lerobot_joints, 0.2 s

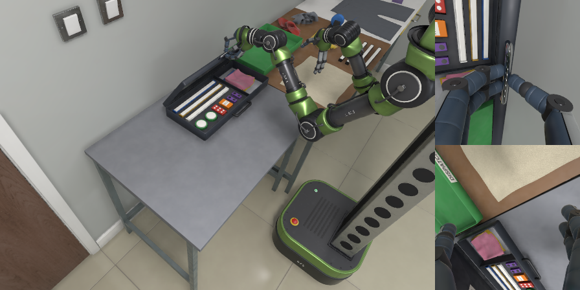R joints -19 2 140 -38 -93 -153, 478 -186 1022, 27 -14 -95, -85 43 -31, 126, tips 0 -75 145, 12 74 146, -12 74 146. L joints -13 23 108 -19 -54 -166, 732 119 1082, 64 2 -77, 77 3 64, 3, tips 0 9 144, 12 -11 147, -12 -12 147. Torso joints 599. Base. Camera 115 1000 1761, 37 -52 -77, -77 -63 5
{"right_j1.pos": -19.4, "right_j2.pos": 1.9, "right_j3.pos": 140.0, "right_j4.pos": -38.0, "right_j5.pos": -93.2, "right_j6.pos": -153.4, "right_grip.pos": 100, "right_thumb_x.pos": 0.0, "right_thumb_y.pos": -75.4, "right_thumb_z.pos": 145.2, "right_index_x.pos": 11.5, "right_index_y.pos": 73.6, "right_index_z.pos": 146.3, "right_middle_x.pos": -11.5, "right_middle_y.pos": 73.8, "right_middle_z.pos": 146.5, "left_j1.pos": -13.4, "left_j2.pos": 23.4, "left_j3.pos": 108.0, "left_j4.pos": -18.8, "left_j5.pos": -53.6, "left_j6.pos": -165.7, "left_grip.pos": 2, "left_thumb_x.pos": 0.0, "left_thumb_y.pos": 8.6, "left_thumb_z.pos": 144.1, "left_index_x.pos": 11.5, "left_index_y.pos": -11.3, "left_index_z.pos": 147.0, "left_middle_x.pos": -11.5, "left_middle_y.pos": -12.0, "left_middle_z.pos": 146.6, "t1.pos": 598.7, "forward.pos": 0.0, "left.pos": 0.0, "turn_left.pos": 0.0}

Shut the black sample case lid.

{"right_j1.pos": -19.4, "right_j2.pos": 1.9, "right_j3.pos": 140.0, "right_j4.pos": -38.0, "right_j5.pos": -93.2, "right_j6.pos": -153.4, "right_grip.pos": 100, "right_thumb_x.pos": 0.0, "right_thumb_y.pos": -75.4, "right_thumb_z.pos": 145.2, "right_index_x.pos": 11.5, "right_index_y.pos": 74.0, "right_index_z.pos": 146.2, "right_middle_x.pos": -11.5, "right_middle_y.pos": 73.8, "right_middle_z.pos": 146.5, "left_j1.pos": -13.5, "left_j2.pos": 22.9, "left_j3.pos": 108.3, "left_j4.pos": -19.0, "left_j5.pos": -53.3, "left_j6.pos": -165.7, "left_grip.pos": 0, "left_thumb_x.pos": 0.0, "left_thumb_y.pos": 2.4, "left_thumb_z.pos": 142.0, "left_index_x.pos": 11.5, "left_index_y.pos": -1.3, "left_index_z.pos": 143.0, "left_middle_x.pos": -11.5, "left_middle_y.pos": -4.7, "left_middle_z.pos": 143.6, "t1.pos": 598.7, "forward.pos": 0.0, "left.pos": 0.0, "turn_left.pos": 0.0}
